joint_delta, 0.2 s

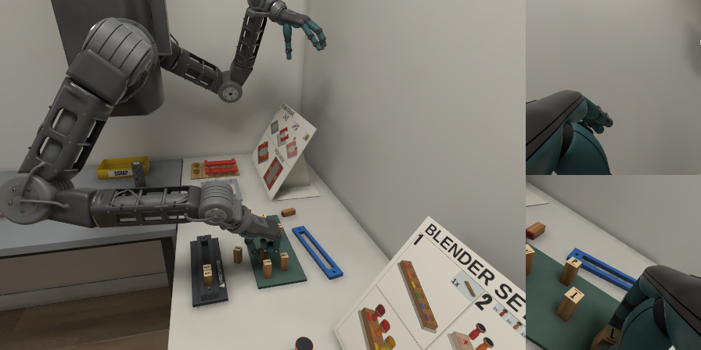R joints -40 13 20 128 38 -53 -15, 317 -344 49, 4 11 -99, 100 7 5, 6, tips 15 29 124, 16 57 125, 6 43 71, -10 40 63. L joints 54 14 -22 117 45 -98 -1, 529 55 498, 33 -10 -94, -60 74 -29, 96, tips 15 12 123, 21 -106 124, 4 -106 125, -13 -107 122. Torso joints 442. Base. Camera 191 -927 562, 19 88 -44, 98 -20 1

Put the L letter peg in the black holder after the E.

R497518513526516471508494t501512497i502487495m500500498r500500498 B500500500
